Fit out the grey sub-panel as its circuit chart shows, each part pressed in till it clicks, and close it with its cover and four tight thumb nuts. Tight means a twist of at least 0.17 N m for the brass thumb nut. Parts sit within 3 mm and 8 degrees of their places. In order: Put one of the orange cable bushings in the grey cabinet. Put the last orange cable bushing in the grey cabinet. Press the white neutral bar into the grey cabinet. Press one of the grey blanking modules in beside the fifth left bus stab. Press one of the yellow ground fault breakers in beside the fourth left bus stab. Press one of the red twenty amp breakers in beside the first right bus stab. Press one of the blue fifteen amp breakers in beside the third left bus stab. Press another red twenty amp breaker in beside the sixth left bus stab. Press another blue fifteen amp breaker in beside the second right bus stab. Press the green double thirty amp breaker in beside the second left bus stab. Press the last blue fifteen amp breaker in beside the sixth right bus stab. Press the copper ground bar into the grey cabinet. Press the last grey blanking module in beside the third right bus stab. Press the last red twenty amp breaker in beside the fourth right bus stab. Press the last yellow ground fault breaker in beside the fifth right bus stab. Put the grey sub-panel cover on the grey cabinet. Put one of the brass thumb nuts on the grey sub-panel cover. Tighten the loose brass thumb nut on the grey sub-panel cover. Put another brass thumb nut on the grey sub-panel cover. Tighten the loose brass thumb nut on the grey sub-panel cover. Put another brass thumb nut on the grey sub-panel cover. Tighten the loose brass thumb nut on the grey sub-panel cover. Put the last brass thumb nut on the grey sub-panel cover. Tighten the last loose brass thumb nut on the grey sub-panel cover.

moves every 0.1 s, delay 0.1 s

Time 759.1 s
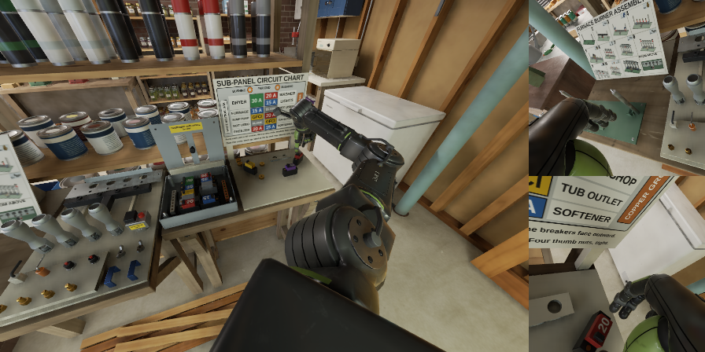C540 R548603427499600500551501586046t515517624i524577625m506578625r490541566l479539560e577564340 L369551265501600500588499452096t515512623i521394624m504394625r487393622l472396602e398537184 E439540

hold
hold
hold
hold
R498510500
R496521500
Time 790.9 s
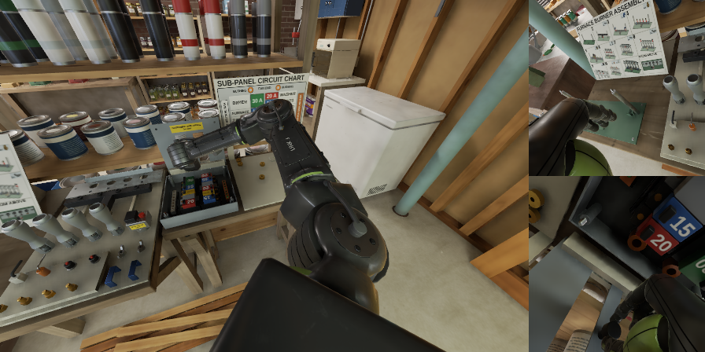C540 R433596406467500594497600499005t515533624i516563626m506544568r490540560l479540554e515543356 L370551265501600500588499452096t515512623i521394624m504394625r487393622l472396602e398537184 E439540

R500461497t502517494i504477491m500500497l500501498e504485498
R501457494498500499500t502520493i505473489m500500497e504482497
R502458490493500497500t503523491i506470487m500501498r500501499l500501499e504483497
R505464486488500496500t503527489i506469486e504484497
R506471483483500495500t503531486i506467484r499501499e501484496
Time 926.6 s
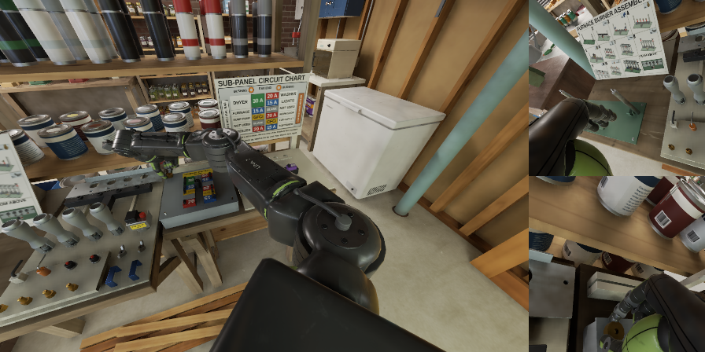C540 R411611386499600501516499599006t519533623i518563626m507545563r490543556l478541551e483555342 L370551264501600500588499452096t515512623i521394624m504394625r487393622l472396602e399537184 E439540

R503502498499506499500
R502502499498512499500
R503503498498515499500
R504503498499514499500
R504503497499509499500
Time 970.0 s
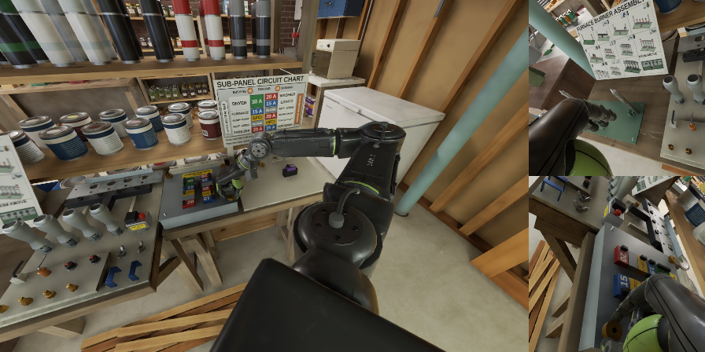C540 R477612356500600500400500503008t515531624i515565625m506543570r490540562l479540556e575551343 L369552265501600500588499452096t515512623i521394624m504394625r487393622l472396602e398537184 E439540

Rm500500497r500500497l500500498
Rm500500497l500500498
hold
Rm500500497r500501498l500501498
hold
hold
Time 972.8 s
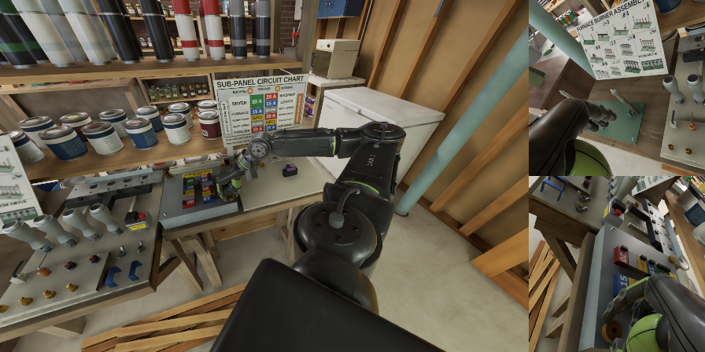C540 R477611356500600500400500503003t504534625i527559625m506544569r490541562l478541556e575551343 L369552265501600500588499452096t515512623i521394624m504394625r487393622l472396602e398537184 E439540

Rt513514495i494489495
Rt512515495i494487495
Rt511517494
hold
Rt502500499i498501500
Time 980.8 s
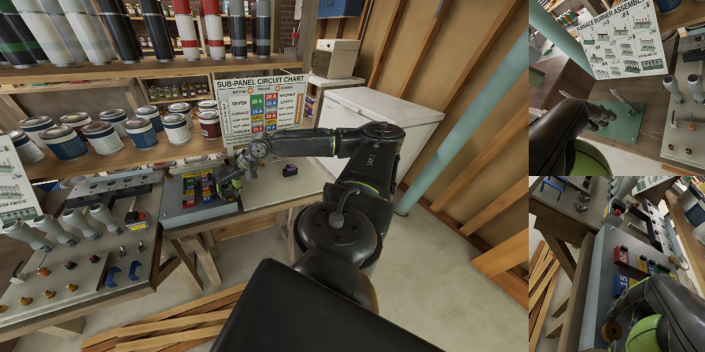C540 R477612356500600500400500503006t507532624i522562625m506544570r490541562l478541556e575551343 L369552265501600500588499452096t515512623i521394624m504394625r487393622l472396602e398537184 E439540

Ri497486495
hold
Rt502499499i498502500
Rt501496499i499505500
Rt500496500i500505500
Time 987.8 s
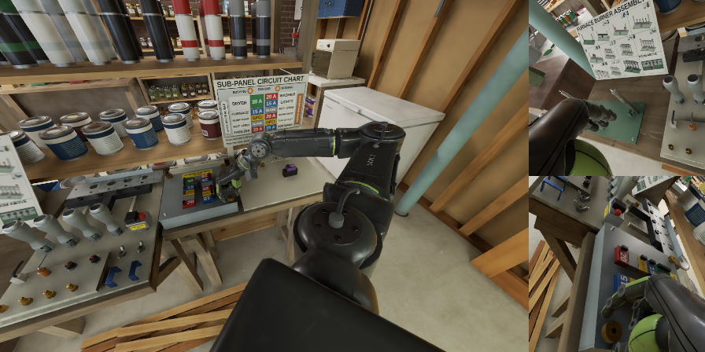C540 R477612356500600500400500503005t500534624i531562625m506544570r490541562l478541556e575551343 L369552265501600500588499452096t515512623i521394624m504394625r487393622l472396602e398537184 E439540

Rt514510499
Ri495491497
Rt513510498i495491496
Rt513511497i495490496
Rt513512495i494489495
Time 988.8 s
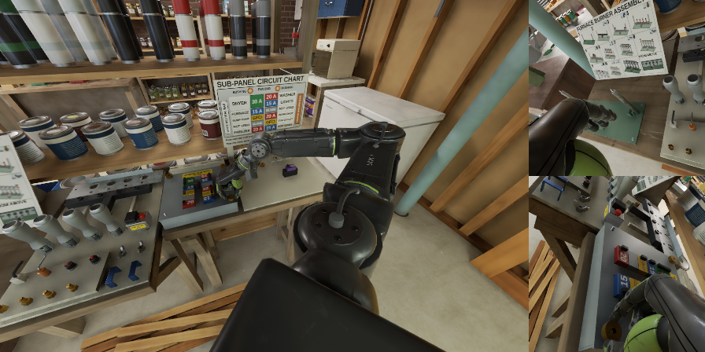C540 R477612356500600500400500503008t512531625i517564625m506544570r490541562l478541556e575551343 L369552265501600500588499452096t515512623i521394624m504394625r487393622l472396602e398537184 E439540

Rt503498499i498504500
Rt502496499i498505500
Rt498497500i501504500
Rt492499500i508501500
Rt486504500i513497500
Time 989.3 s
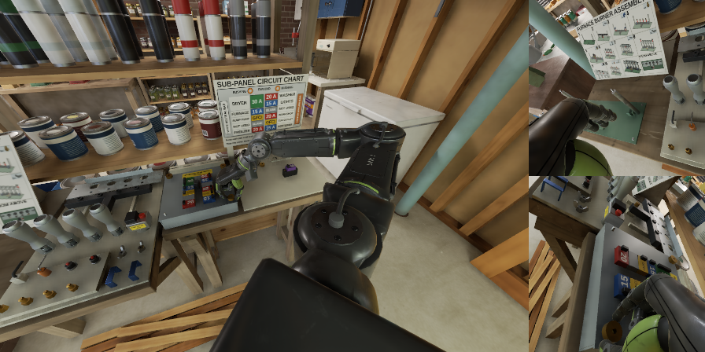C540 R477612356500600500400500503015t516527624i515569625m506544570r490541562l478541556e575551343 L369552265501600500588499452096t515512623i521394624m504394625r487393622l472396602e398537184 E439540

Rt486508500i514493500
Rt492508500i508492500
Rt501510500i500490499
Rt509513498i494487496
Rt511515497i492486495
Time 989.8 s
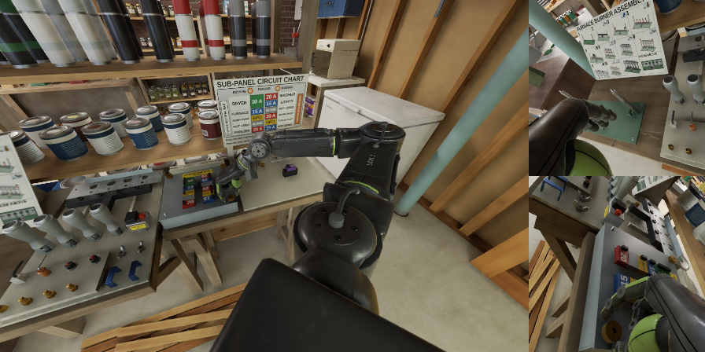C540 R477612356500600500400500503003t501535624i530560625m506544570r490541562l478541556e575551343 L369552265501600500588499452096t515512623i521394624m504394625r487393622l472396602e398537184 E439540

R500499499t513510499i494490497
Rt513510498
Ri494490496
Rt513512496
Rt513513495i494489494
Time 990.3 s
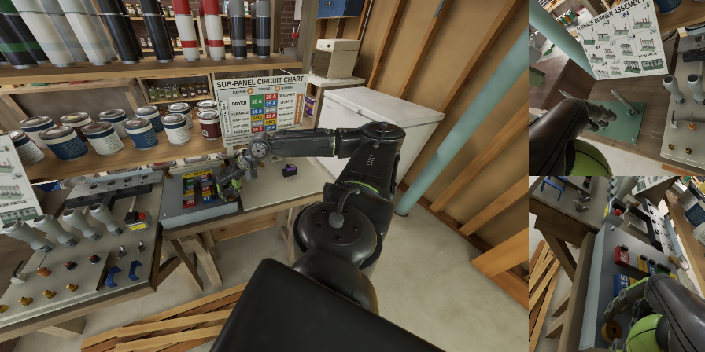C540 R477612356500600500400500503004t505533625i526560625m506544570r490541562l478541556e575551343 L369552265501600500588499452096t515512623i521394624m504394625r487393622l472396602e398537184 E439540

Rt512515494i494488494
Rt511516494i495487495
Rt509517494i497486495
hold
Rt501499499i499502500
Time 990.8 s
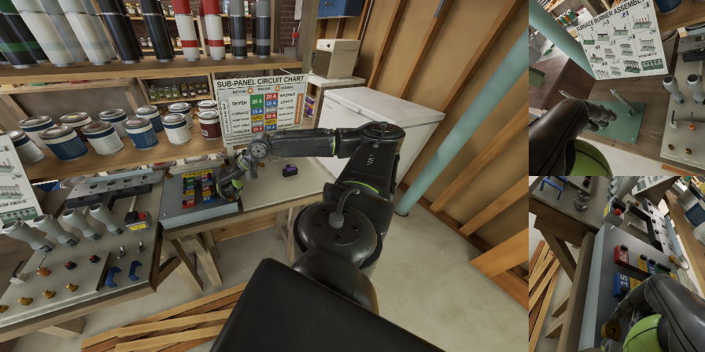C540 R477612356500600500400500503009t516531624i516564625m506544570r490541562l478541556e575551343 L369552265501600500588499452096t515512623i521394624m504394625r487393622l472396602e398537184 E439540

Rt500496499i499505500
Rt499496500i500505500
Rt494498500i505503500
Rt488502500i511499500
Rt484506500i514494500
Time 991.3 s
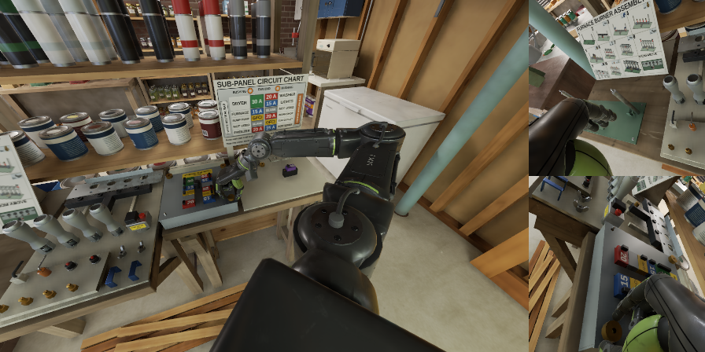C540 R477612356500600500400500503015t515527624i516569625m506544570r490541562l478541556e575551343 L369552265501600500588499452096t515512623i521394624m504394625r487393622l472396602e398537184 E439540

Rt488508500i510492500
Rt497509500i503491499
Rt507513499i496488498
Rt512515498i493486496
Rt513510499i494490497
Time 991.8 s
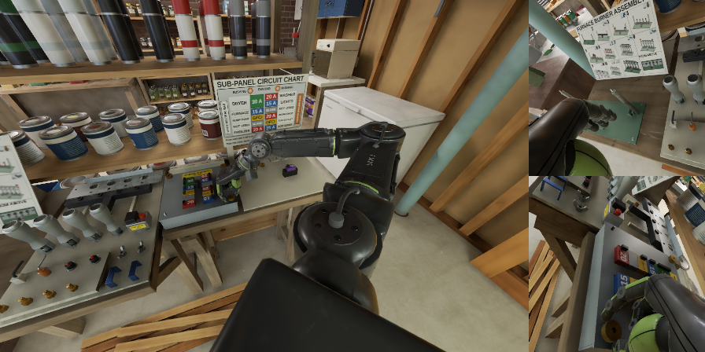C540 R477612356500600500400500503001t501536624i529559625m506544570r490541562l478541556e575551343 L369552265501600500588499452096t515512623i521394624m504394625r487393622l472396602e398537184 E439540

hold
Rt513510498i495490496
Rt513511496i494490495
Rt514512496i494489495
Rt514513495i494488495
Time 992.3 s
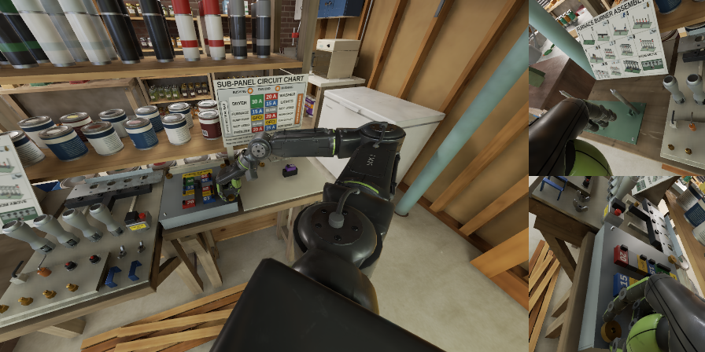C540 R477612356500600500400500503003t505534625i526561625m506544570r490541562l478541556e575551343 L369552265501600500588499452096t515512623i521394624m504394625r487393622l472396602e398537184 E439540

Rt513514495i494487495
Rt512516494
Rt511517494
Rt505500499i498501500
Rt502497500i498504500
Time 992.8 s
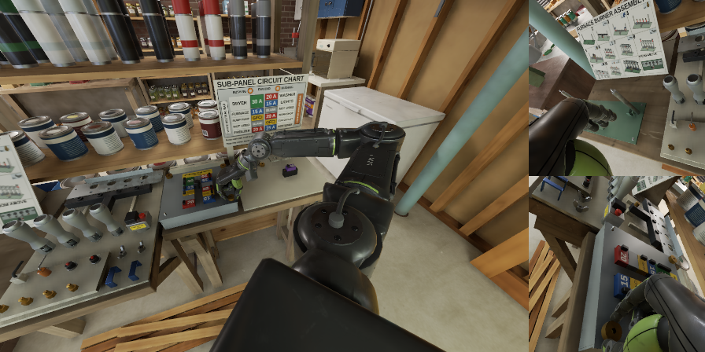C540 R477612356500600500400500503009t514530624i517564625m506544570r490541562l478541556e575551343 L369552265501600500588499452096t515512623i521394624m504394625r487393622l472396602e398537184 E439540

Rt501496500i498505500
Rt497498500i502503500
Rt491500500i509500500
Rt486505500i514496500
Rt486507500i513493500
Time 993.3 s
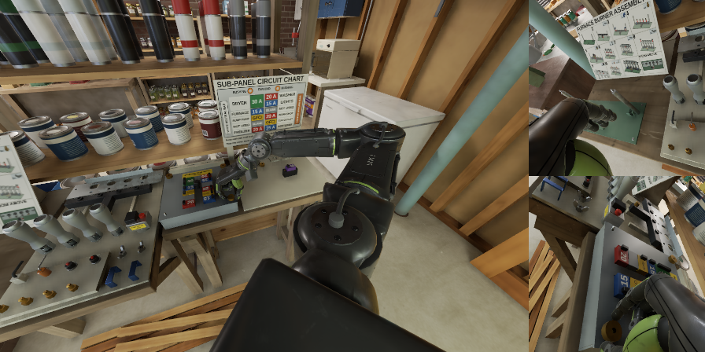C540 R477612356500600500400500503015t513527624i519569625m506544570r490541562l478541556e575551343 L369552265501600500588499452096t515512623i521394624m504394625r487393622l472396602e398537184 E439540

Rt493509499i506492499
Rt502511499i498489498
Rt510514498i493486496
Rt512514498i493487496
Rt513509499i494490497
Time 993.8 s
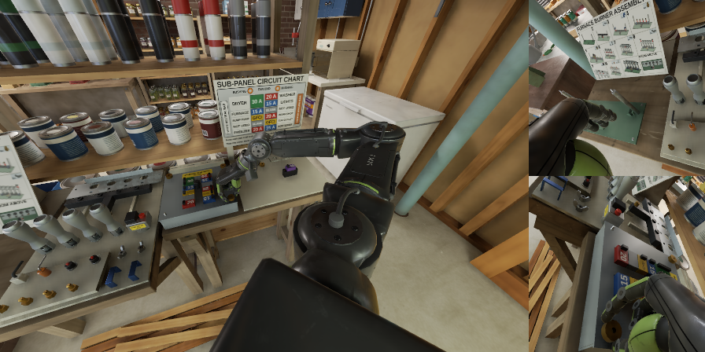C540 R477612356500600500400500503000t501537624i528558625m506544570r490541562l478541556e575551343 L369552265501600500588499452096t515512623i521394624m504394625r487393622l472396602e398537184 E439540

Rt514509498i495491496
Rt514510497i495490495
Rt513512496i494489495
Rt512513495
Rt512515495i495488495
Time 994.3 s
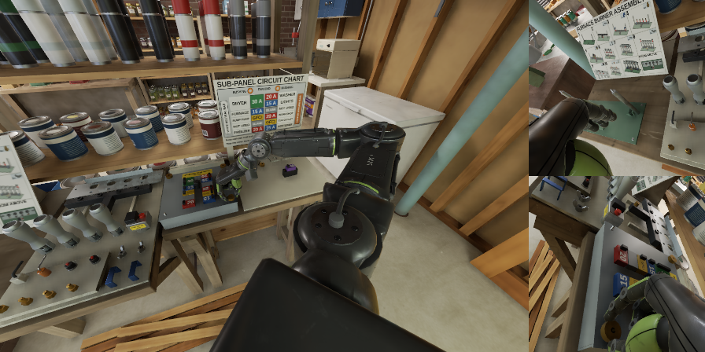C540 R477612356500600500400500503005t507533625i524562625m506544570r490541562l478541556e575551343 L369552265501600500588499452096t515512623i521394624m504394625r487393622l472396602e398537184 E439540

Rt511516494i496487495
Ri497486495
Rt508517494
Rt503498499i498503500
Rt502496499i498506500
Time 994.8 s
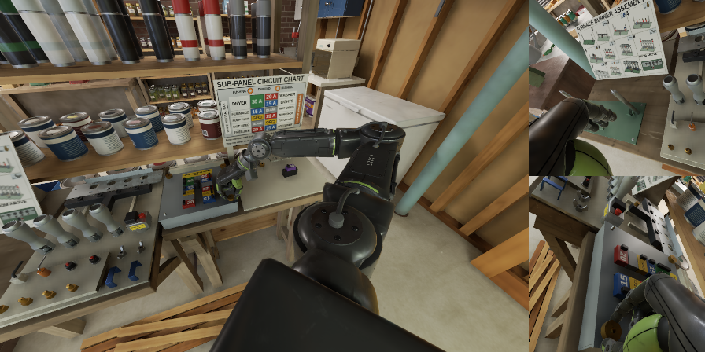C540 R477612356500600500400500503008t515531624i516564625m506544570r490541562l478541556e575551343 L369552265501600500588499452096t515512623i521394624m504394625r487393622l472396602e398537184 E439540

Rt500496500i500505500
Rt493498500i506502500
R500499499t487502500i512497500
Rt485507500i514494500
Rt490508500i509492500
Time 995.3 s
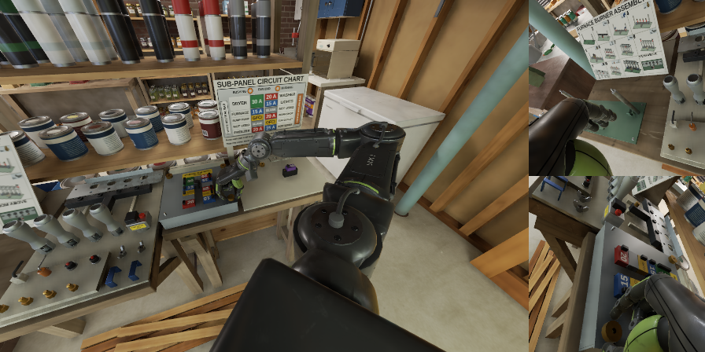C540 R477612356500600500400500503013t507528624i524567625m506544570r490541562l478541556e575551343 L369552265501600500588499452096t515512623i521394624m504394625r487393622l472396602e398537184 E439540

Rt499510500i502491499
Rt508513499i495487497
Rt512515497i493486495
Rt513510499i494490497
Rt513510498
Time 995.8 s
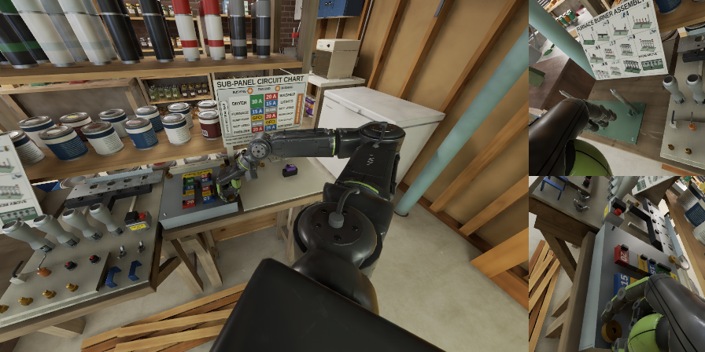C540 R477612356500600500400500503000t502536624i529558625m506544570r490541562l478541556e575551343 L369552265501600500588499452096t515512623i521394624m504394625r487393622l472396602e398537184 E439540

Ri494490496
Rt513511496i493490495
Rt513512496
Rt514514495i494488495
Rt513515495i495487495
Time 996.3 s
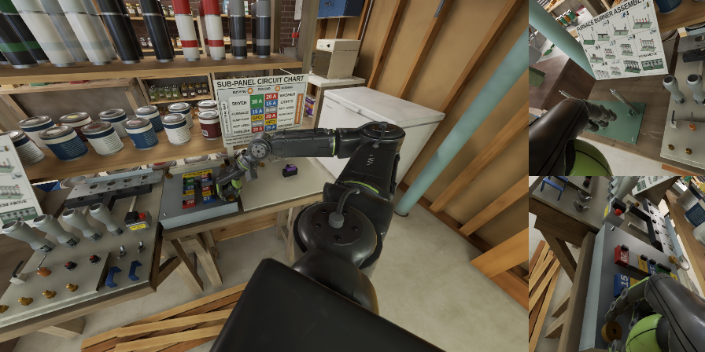C540 R477612356500600500400500503007t507532624i522562625m506544570r490541562l478541556e575551343 L369552265501600500588499452096t515512623i521394624m504394625r487393622l472396602e398537184 E439540

Rt512517494
hold
Rt503500499i498502500
Rt501497499i499505500
Rt500496499i499505500
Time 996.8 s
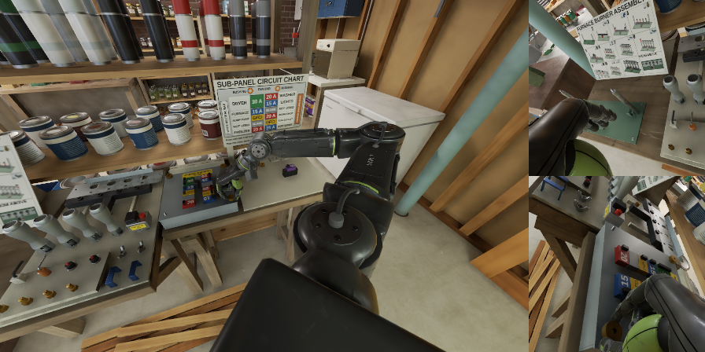C540 R477612356500600500400500503010t517530624i515565625m506544570r490541562l478541556e575551343 L369552265501600500588499452096t515512623i521394624m504394625r487393622l472396602e398537184 E439540

Rt495498500i503503500
Rt489501500i510499500
Rt484506500i514495500
Rt487508500i513493500
Rt495509500i505492499
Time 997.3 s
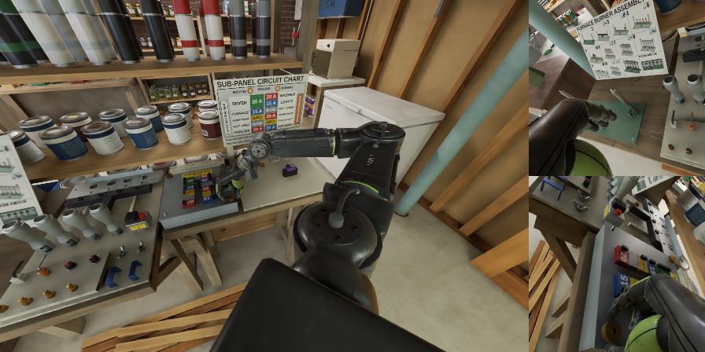C540 R477612356500600500400500503012t506528624i525567625m506544570r490541562l478541556e575551343 L369552265501600500588499452096t515512623i521394624m504394625r487393622l472396602e398537184 E439540

Rt505512499i497489498
Rt511514498i492486496
Rt514510499
Ri495491497
Rt513509498i495491496
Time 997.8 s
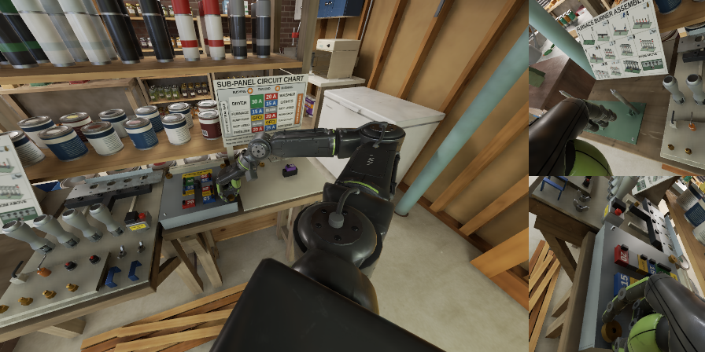C540 R477612356500600500400500503000t502537624i527559625m506544570r490541562l478541556e575551343 L369552265501600500588499452096t515512623i521394624m504394625r487393622l472396602e398537184 E439540

Rt513511497i495490496
Rt513512496i494489495
Rt513513495i494489495
Rt513515494i495488495
Ri496487495
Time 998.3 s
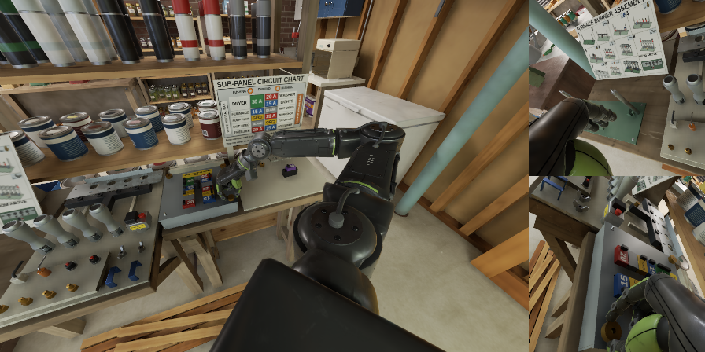C540 R477612356500600500400500503007t508532625i521562625m506544570r490541562l478541556e575551343 L369552265501600500588499452096t515512623i521394624m504394625r487393622l472396602e398537184 E439540

Rt510517494
Rt504501499i497501500
Rt503498499i499504500
Rt502496499i499505500
Rt499497500i502504500
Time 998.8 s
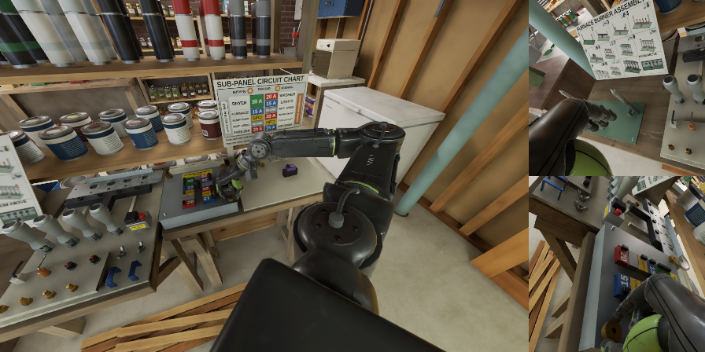C540 R477612356500600500400500503011t515529624i515566625m506544570r490541562l478541556e575551343 L369552265501600500588499452096t515512623i521394624m504394625r487393622l472396602e398537184 E439540

Rt492499500i508501500
Rt486504500i513497500
Rt485508500i513493500
Rt491509500i507492500
Rt501511500i500490499
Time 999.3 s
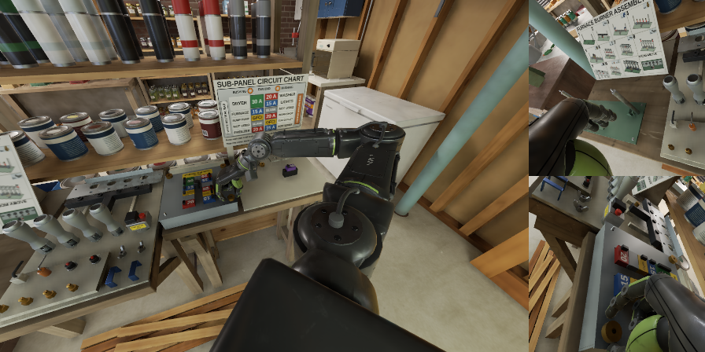C540 R477612356500600500400500503010t503530624i528566625m506544570r490541562l478541556e575551343 L369552265501600500588499452096t515512623i521394624m504394625r487393622l472396602e398537184 E439540

Rt509513498i494487496
Rt512514497i493486495
Rt513510499i494490497
Rt514509498
Ri494490496
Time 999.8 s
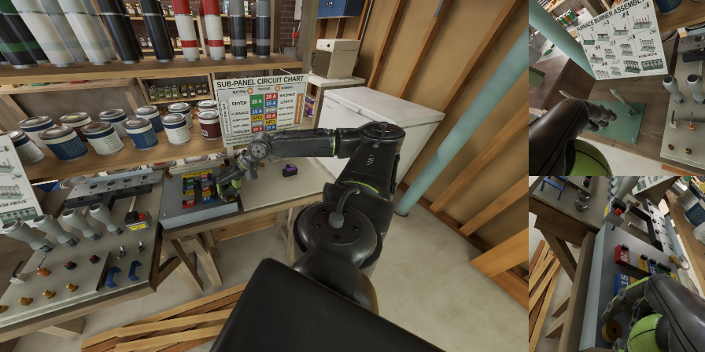C540 R477612356500600500400500503001t502536624i527559625m506544570r490541562l478541556e575551343 L369552265501600500588499452096t515512623i521394624m504394625r487393622l472396602e398537184 E439540

Rt513512496
Rt513513495i494489494
R501499498t513515495i495488495
Rt512516495i495487495
Rt510517494
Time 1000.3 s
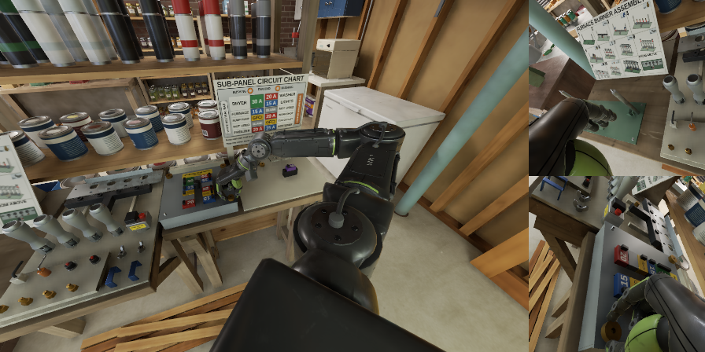C540 R477612356500600500400500503008t510531624i521563625m506544570r490541562l478541556e575551343 L369552265501600500588499452096t515512623i521394624m504394625r487393622l472396602e398537184 E439540

hold
Rt502499499i498502500
Rt502496500i499505500
Rt500496500i499505500
Rt495498500i505503500
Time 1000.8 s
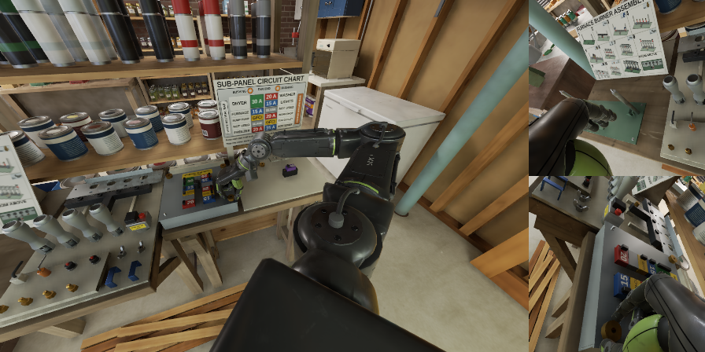C540 R477612356500600500400500503012t516529624i515566625m506544570r490541562l478541556e575551343 L369552265501600500588499452096t515512623i521394624m504394625r487393622l472396602e398537184 E439540

Rt488502500i511499500
Rt485506500i514494500
Rt489508500i511492500
Rt497509499i503491499
Rt506512498i496488497
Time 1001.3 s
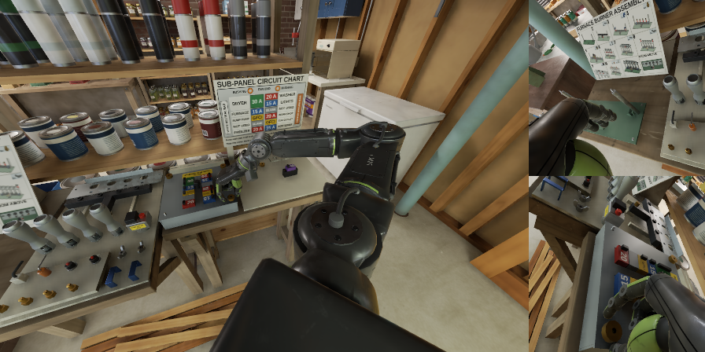C540 R477612356500600500400500503008t501532624i530564625m506544570r490541562l478541556e575551343 L369552265501600500588499452096t515512623i521394624m504394625r487393622l472396602e398537184 E439540

Rt511514497i492486495
Rt513510499i494490497
hold
Rt513510498i495490496
Rt513511497i494490495
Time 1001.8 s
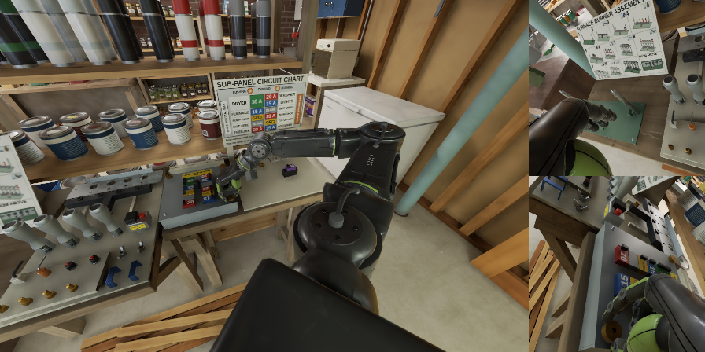C540 R477612356500600500400500503002t503535624i527559625m506544570r490541562l478541556e575551343 L369552265501600500588499452096t515512623i521394624m504394625r487393622l472396602e398537184 E439540

Rt514512496i494489495
Rt514513495i494488495
Ri495487495
Rt512516494i496486495
hold
